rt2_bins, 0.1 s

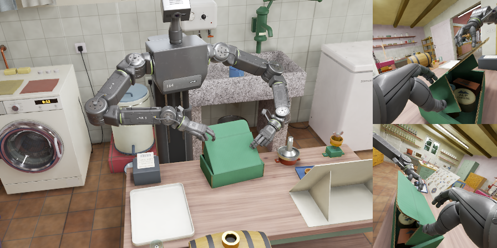R 429 3 201, -7 44 -90, 67 69 29, 49, tips 13 9 105, 20 70 106, 5 71 105, -8 34 55, -18 33 50. L 453 224 125, -10 -64 -76, -74 55 -37, 48, tips 12 -10 104, 20 -71 105, 5 -71 105, -8 -34 56, -17 -33 50. Base. Camera 1541 -433 1004, -81 26 -52, 32 95 -4

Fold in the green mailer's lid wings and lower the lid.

0 124 139 133 113 124 140 100 128 128 128 128 128 128 128 128 128 128 128 128 128 128 128 128 128 128 128 128 128 98 128 128 128 128 128 128 128 128 128 128 128 128 128 128 128 128 128 128
